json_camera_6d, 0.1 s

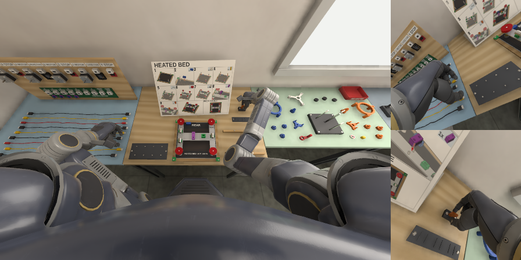R 295 -147 799, 0 46 89, 0 -89 46, 4, tips 15 32 124, 16 60 125, 7 43 74, -10 40 66, -22 39 60. L -340 39 579, 0 45 89, -1 89 -45, 21, tips 15 -22 124, 16 -72 126, 6 -43 74, -10 -40 66, -21 -39 59. Base. Head 0 63. Camera 685, 0 -45 -89
{"right": {"position": [0.295, -0.147, 0.799], "rotation": [-1.000, -0.002, 0.002, 0.003, -0.890, 0.455], "gripper": 0.004, "thumb": [0.015, 0.032, 0.124], "index": [0.016, 0.060, 0.125], "middle": [0.007, 0.043, 0.074], "ring": [-0.010, 0.040, 0.066], "little": [-0.022, 0.039, 0.060]}, "left": {"position": [-0.340, 0.039, 0.579], "rotation": [1.000, 0.004, -0.004, -0.005, 0.893, -0.451], "gripper": 0.021, "thumb": [0.015, -0.022, 0.124], "index": [0.016, -0.072, 0.126], "middle": [0.006, -0.043, 0.074], "ring": [-0.010, -0.040, 0.066], "little": [-0.021, -0.039, 0.059]}, "base": [0.000, 0.000, 0.000], "head": [-0.001, 1.098]}

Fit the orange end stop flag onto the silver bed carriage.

{"right": {"position": [0.295, -0.147, 0.799], "rotation": [-1.000, -0.002, 0.003, 0.003, -0.890, 0.455], "gripper": 0.000, "thumb": [0.015, 0.035, 0.124], "index": [0.016, 0.055, 0.125], "middle": [0.006, 0.043, 0.074], "ring": [-0.010, 0.040, 0.066], "little": [-0.021, 0.039, 0.060]}, "left": {"position": [-0.340, 0.039, 0.579], "rotation": [1.000, 0.004, -0.003, -0.005, 0.893, -0.451], "gripper": 0.021, "thumb": [0.015, -0.021, 0.125], "index": [0.015, -0.072, 0.125], "middle": [0.006, -0.044, 0.073], "ring": [-0.010, -0.040, 0.066], "little": [-0.021, -0.039, 0.059]}, "base": [0.000, 0.000, 0.000], "head": [0.000, 1.096]}
